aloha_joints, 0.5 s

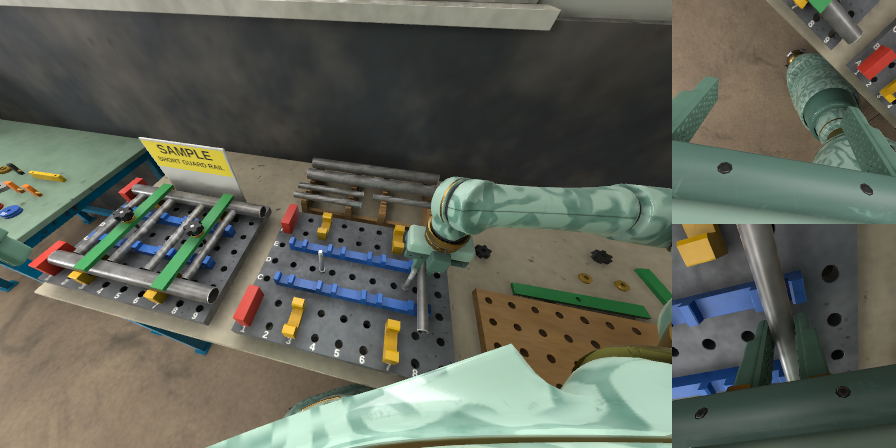R joints 66 69 -77 138 103 -105 129, 320 -265 75, 1 0 -100, -47 -88 -1, 19. L joints 169 66 -141 123 -97 114 -172, 348 332 327, 0 -1 -100, 0 -100 1, 110. Torso joints 335. Base. Head -15 51. Camera 141 -20 524, 61 -16 -77, -26 -97 0
[2.957, 1.154, -2.453, 2.141, -1.701, 1.996, -3.007, 1.00, 1.158, 1.204, -1.353, 2.409, 1.804, -1.830, 2.256, 0.18, 0.335, 0.000, 0.000, 0.000, -0.261, 0.883]

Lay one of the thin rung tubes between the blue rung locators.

[2.958, 1.155, -2.453, 2.141, -1.702, 1.997, -3.008, 1.00, 1.114, 1.184, -1.372, 2.376, 1.742, -1.802, 2.246, 0.00, 0.335, 0.000, 0.000, 0.000, -0.261, 0.883]
